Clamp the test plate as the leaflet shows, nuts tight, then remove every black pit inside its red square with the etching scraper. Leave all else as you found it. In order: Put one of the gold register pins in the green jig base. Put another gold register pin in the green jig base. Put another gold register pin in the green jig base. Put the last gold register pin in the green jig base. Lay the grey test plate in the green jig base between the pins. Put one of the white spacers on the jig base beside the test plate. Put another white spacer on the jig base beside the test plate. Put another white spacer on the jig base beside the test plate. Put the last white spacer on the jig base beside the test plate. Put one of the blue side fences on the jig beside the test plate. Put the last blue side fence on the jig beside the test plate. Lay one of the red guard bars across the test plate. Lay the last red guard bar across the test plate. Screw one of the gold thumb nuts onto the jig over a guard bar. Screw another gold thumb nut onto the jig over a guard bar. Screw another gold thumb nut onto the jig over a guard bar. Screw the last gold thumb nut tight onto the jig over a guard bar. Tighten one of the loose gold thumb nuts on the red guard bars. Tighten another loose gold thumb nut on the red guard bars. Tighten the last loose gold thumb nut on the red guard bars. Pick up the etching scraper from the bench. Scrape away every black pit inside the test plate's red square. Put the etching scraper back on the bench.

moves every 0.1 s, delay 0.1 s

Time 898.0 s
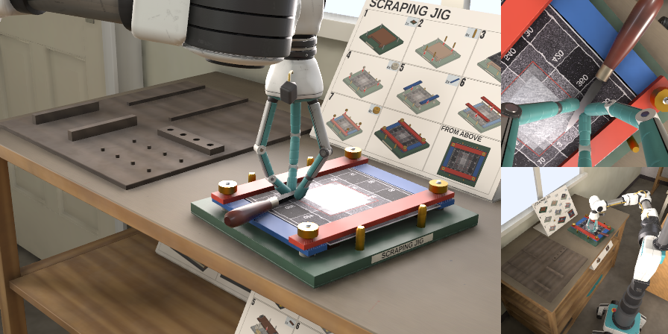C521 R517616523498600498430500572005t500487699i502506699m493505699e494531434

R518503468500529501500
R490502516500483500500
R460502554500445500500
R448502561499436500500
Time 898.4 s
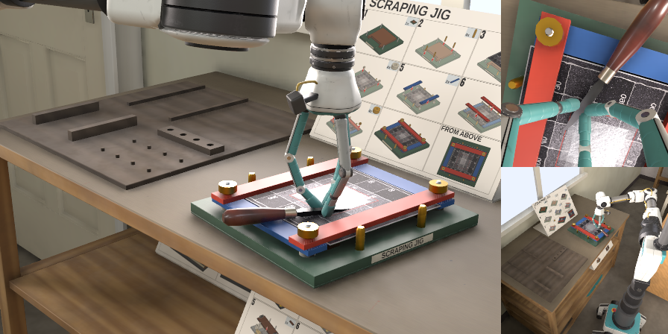C521 R523616515497600499450500587005t500486699i502505699m492505699e494530433

R474502528500471500500
R511503486500517500500
R539503447501555500500
R542503433500564501500
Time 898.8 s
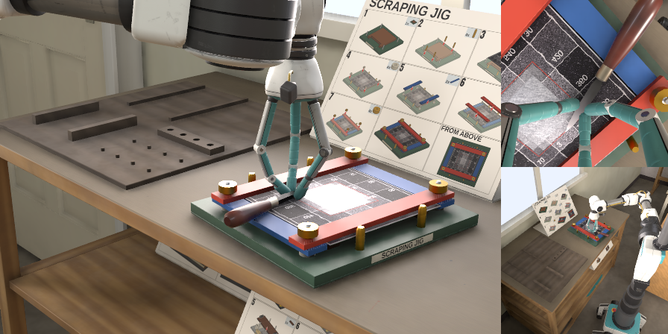C521 R517616523498600498430500572005t500488699i502506699m493505699e494531434

R519503467500529501500
R490502516500483500500
R461502554499445500500e516523537
R448502562499436500500e516525541
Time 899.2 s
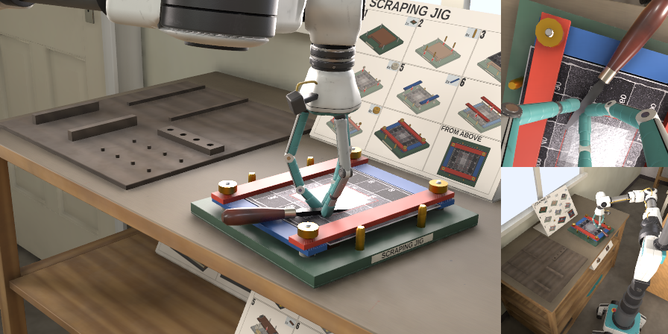C521 R523616515497600499450499587005t500487699i502505699m492504699e494530433

R474502529499471500500
R511503487500517500500
R538503447501555500500
R542503432501564500500
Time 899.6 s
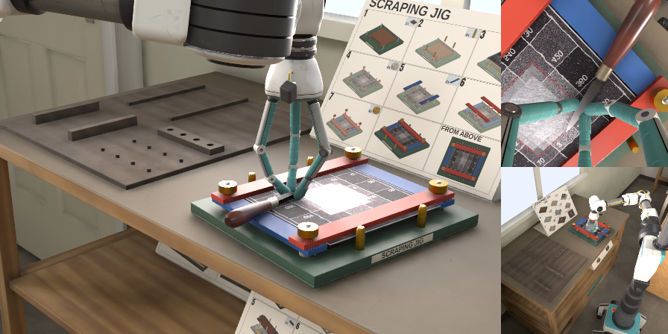C521 R517616523498600497430501572005t500487699i502506699m493505699e494531435

R519503467500529500500
R491502516500483500500
R460502555499445500500
R448502562499436500500
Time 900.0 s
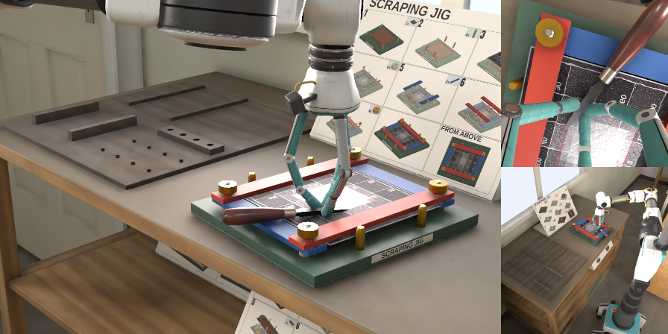C521 R523616515498600499451500587005t500487699i502505699m492504699e494530433

R473502528500471500500
R511503486500517501500
R538503447501555501500
R542503432500565501500
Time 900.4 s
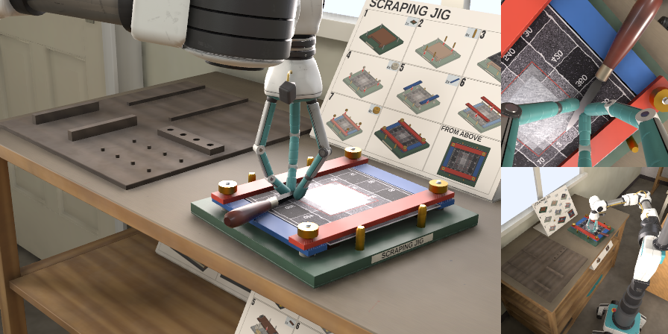C521 R517616523498600498430500572005t500487699i502506699m493505699e494531434

R522503463500533500500
R496502508500491500500
R470502546500455500500
R457502559499442500500e516525539
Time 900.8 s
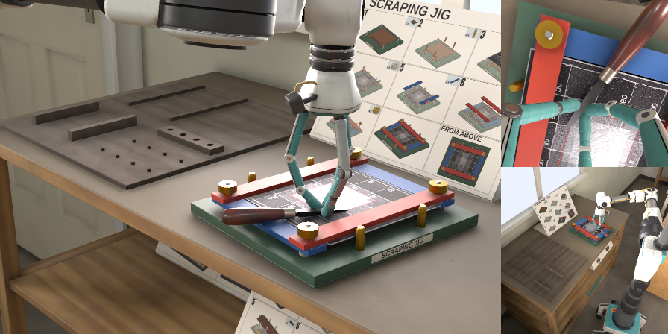C521 R524616514497600499455500589005t500487699i502505699m492504699e493529432

R462502545499454500500
R475502525
hold
hold
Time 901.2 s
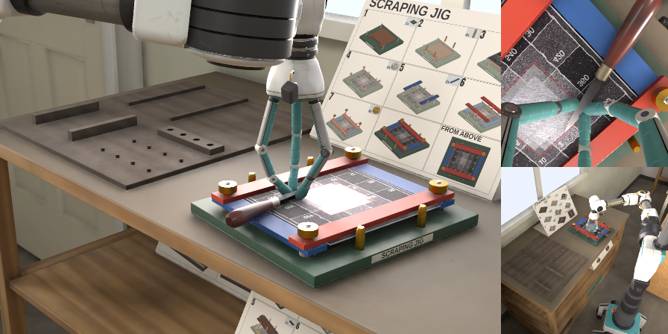C521 R514616527499600497420501560005t500486699i502504699m493504698e496533439

hold
hold
R515503482500519501500
R531503462501539501500
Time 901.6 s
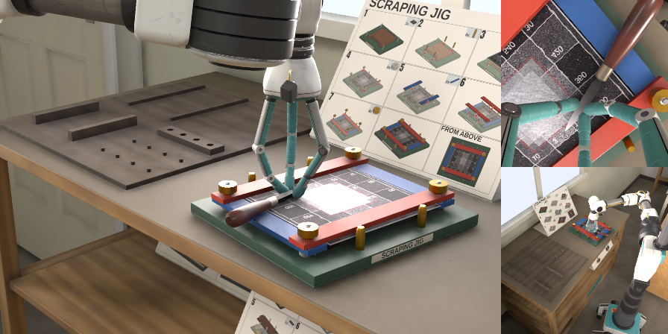C521 R514616527498600497421500561005t500487699i502505699m493505698e496533439

R541503441500557500500
R535503437500557500500
R512503474500522500500
R486503521500479500500
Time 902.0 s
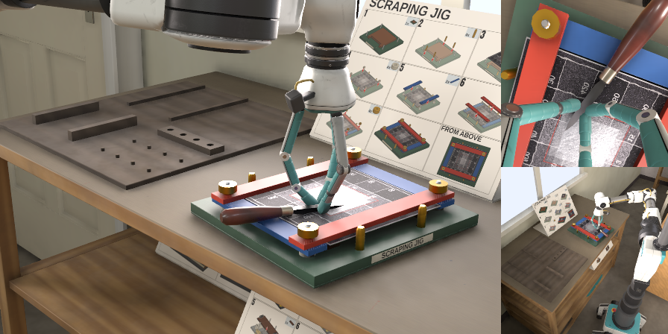C521 R525616510497600499464500593006t500488699i502506699m492506699e491526428

R459503556499443500500
R447503562499435500500
R474503528499470500500
R512503486500517500500
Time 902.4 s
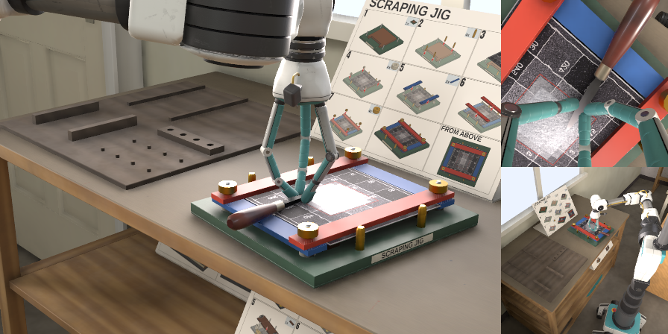C521 R514616526499600497420501560005t500486699i502504699m493504698e496534438

R538503447501555501500
R542503433501565501500
R519503467500529501500
R491503515499483500500
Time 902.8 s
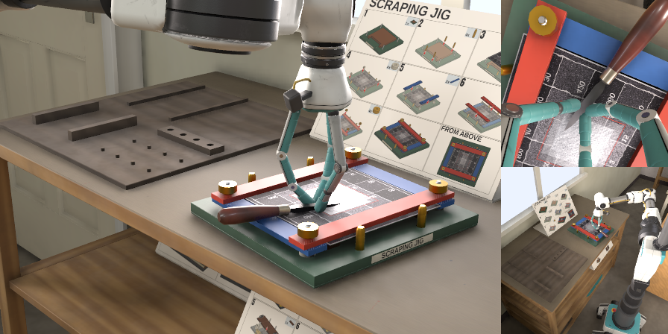C521 R525616511497600499463499593006t500488699i502506699m492506699e491526428

R460503554499445500500e516524537
R447503562500436500500
R473503529500471500500
R511503487500516500500
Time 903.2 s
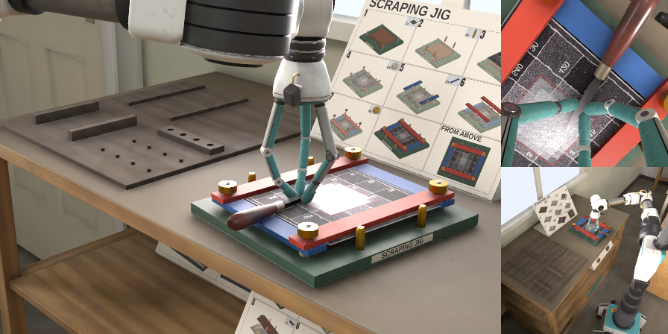C521 R513616526499600497420500560005t500486699i502504699m493504698e496533438

R539503447500554501500
R542503433500564501500
R519503467500530501500
R490503515500484500500
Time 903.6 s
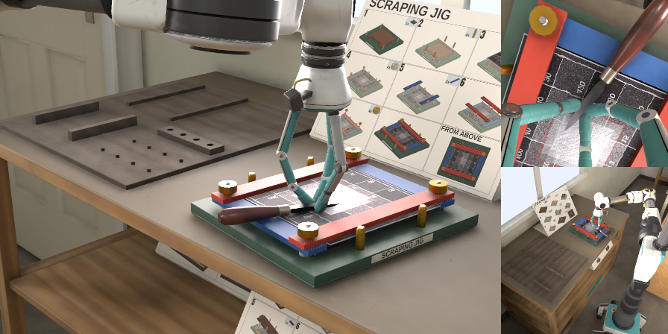C521 R524616511497600499462500593006t500488699i502506699m492506699e491527428

R460503554500445500500
R447503562500435500500
R474503529500470500500
R512503486500517500500
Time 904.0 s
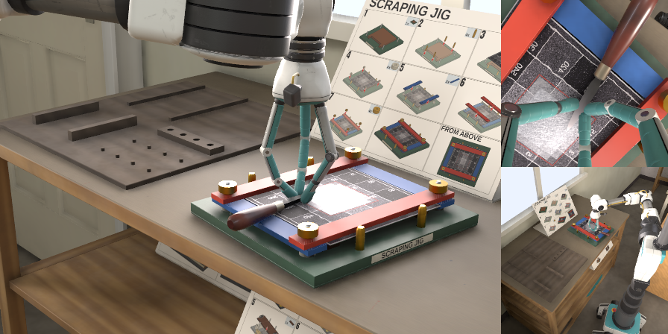C521 R513616526499600498420500559005t500486699i502504699m493504698e495533438

R539503447500555501500
R542503432500565501500
R519503467500529500500
R490503515500483500500
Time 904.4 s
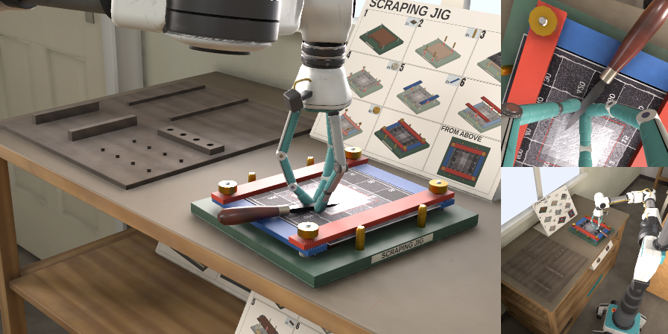C521 R524616511497600499462500593006t500488699i502506699m492506699e491526428

R460503554499445500500
R447503562499436500500e516526540
R473503529500471500500
R511503487500517500500
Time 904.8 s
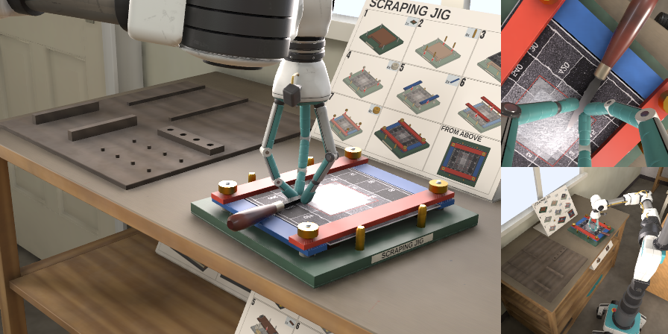C521 R513616526499600497420501560005t500486699i502504699m493504698e495533438

R539503447501555501500
R542503433500564501500
R519503467500529501500
R490503516500483500500
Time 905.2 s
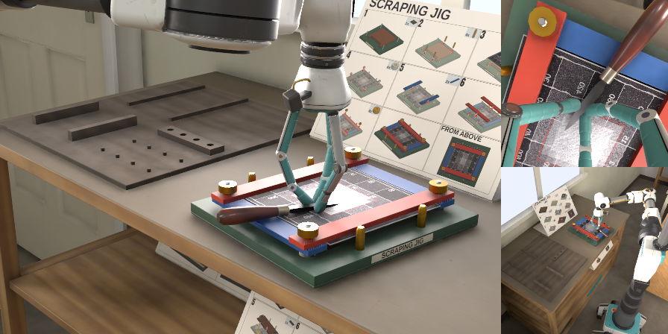C521 R524616511497600499462500593006t500488699i502506699m492506699e491526428

R461503554500445500500
R447503563500435500500
R471503532499467500500
R506503494500509500500
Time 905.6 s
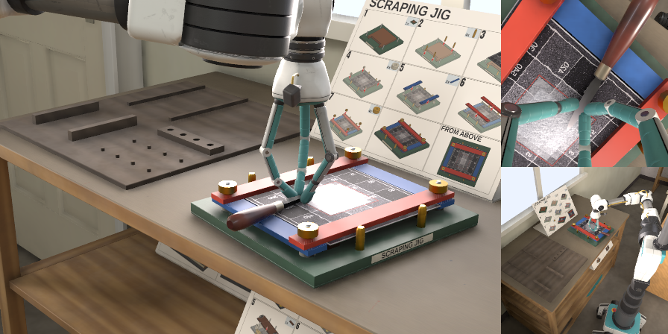C521 R513616526499600497419500559005t500486699i502504699m493504698e495534438

R534503459500544501500
R542503442501557501500
R531503450500546501500
R517503469500527500500
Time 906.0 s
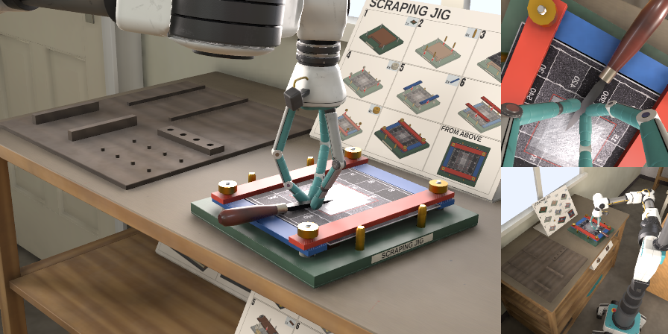C521 R524616513497600499456499590006t500488699i502506699m492506699e492527429

hold
hold
hold
hold
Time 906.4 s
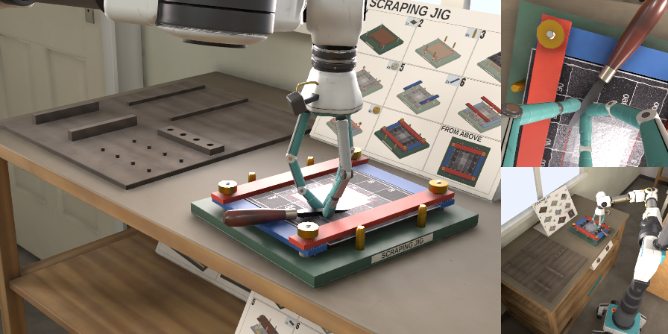C521 R525616510497600500465499594006t500488699i502506699m493506699e491526428

R486503520499481500500
R472502541499461500500
R454502557499443500500e516525538
R450502554500443500500
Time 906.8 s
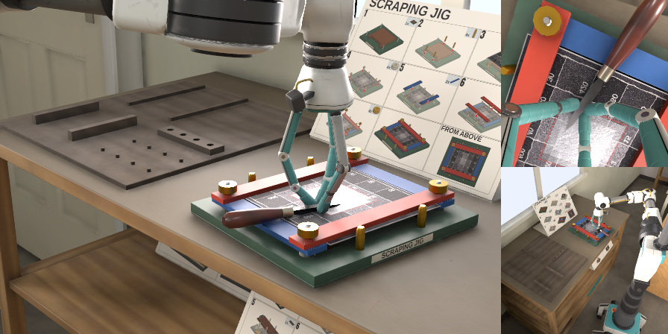C521 R520616519498600498438500578005t500486699i502504699m493504698e494531434

R478502520500478500500
R515503481500522500500
R540503445500557501500
R543503432501565501500
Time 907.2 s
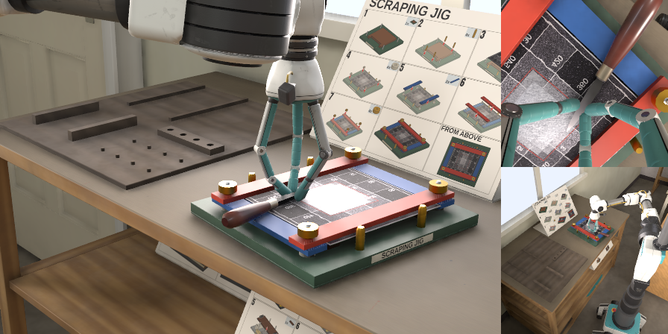C521 R518616520498600498437500578006t500488699i502506699m493506699e494530434

R519503467500529501500
R491502516500483500500
R460502555499445500500
R447502562499436500500
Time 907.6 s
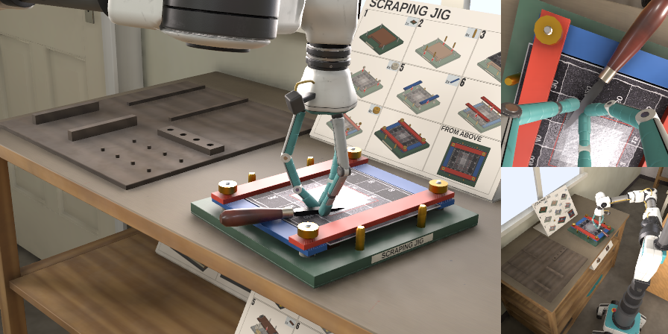C521 R521616517498600499443500582005t500486699i502505699m492504698e493529432

R473502528500471500500
R511503486500517500500
R539503447501555500500
R542503432500564501500
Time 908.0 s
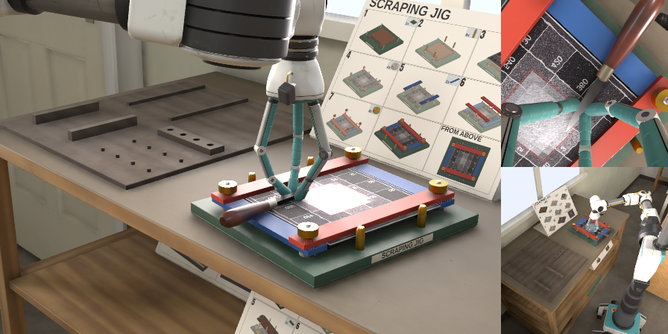C521 R518616520498600498437500578006t500488699i502506699m493506699e494531434

R519502467500529501500
R490502516500483500500
R461502555500445500500
R448502562499436500500e516528540
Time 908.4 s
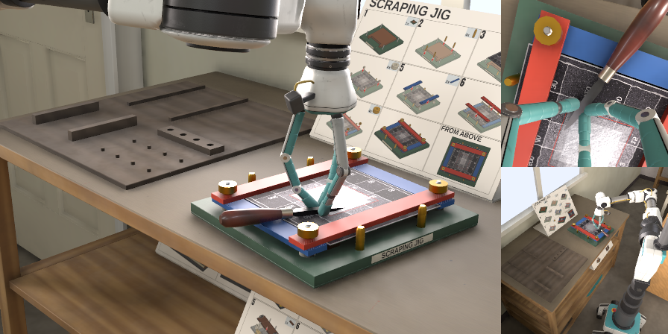C521 R521616517498600499443500582005t500486699i502505699m493504698e493530432

R474502528499471500500
R512503486500517500500
R539503447501555500500
R542503432501564501500
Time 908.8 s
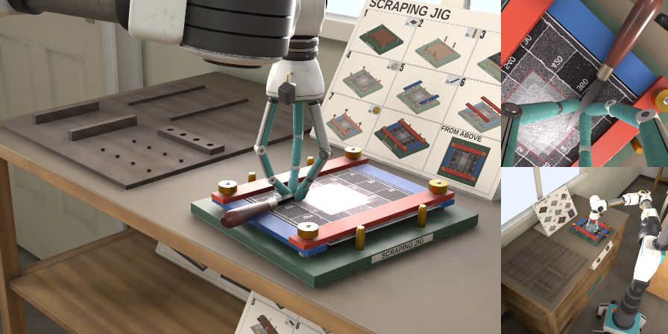C521 R518616520498600498437500578006t500488699i502506699m493506699e494531434

R518502467500529501500
R490502516499483500500
R460502555499445500500
R448502562499436500500
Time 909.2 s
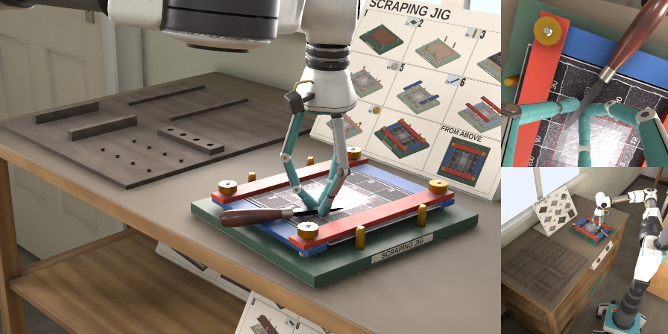C521 R520616517497600498443500582005t500486699i502504699m493504698e493530432

R474502528500471500500
R512502486500517500500
R539503447501555500500
R542503433501564501500
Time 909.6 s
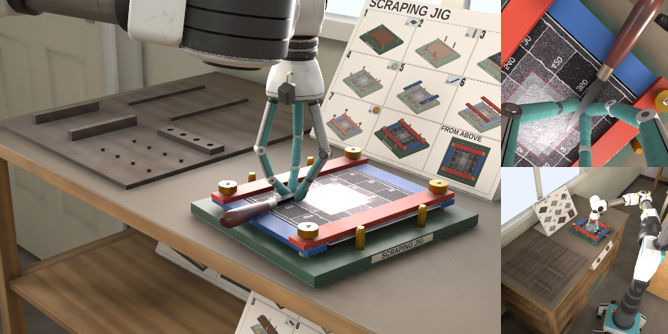C521 R518616520498600498437500578005t500488699i502506699m493505699e494531434

R519502467500529500500
R490502516500483500500
R460502554499445500500e516526536
R447502562499436500500
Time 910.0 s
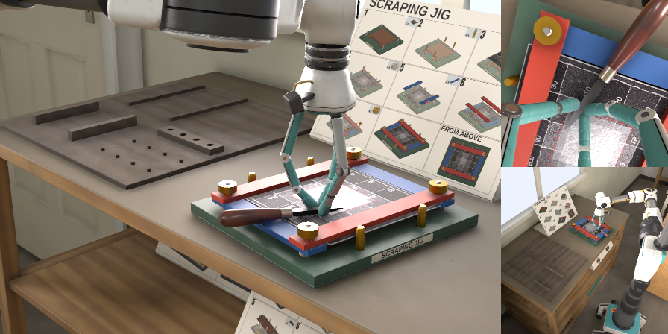C521 R520616517498600499443500582005t500486699i502505699m493504698e493530432

R473502528499471500500
R512502486500517500500
R539503447501555501500
R543502432501565501500
